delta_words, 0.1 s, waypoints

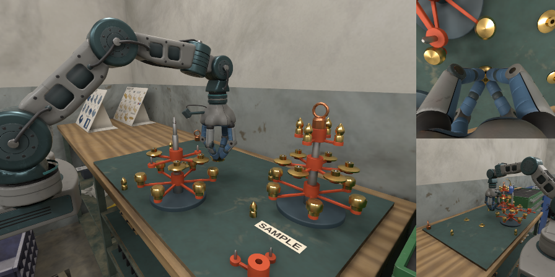R 29 238 690, 1 100 0, 52 0 85, 11, tips 0 -15 157, 15 0 157, 0 15 157, -15 0 157. Base. Camera 339, 0 26 96, 100 1 0

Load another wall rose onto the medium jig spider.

R left 56 up 53 near 17 tipaway 0 close 11t500507497i489500495m500488494r511500495 B500500500
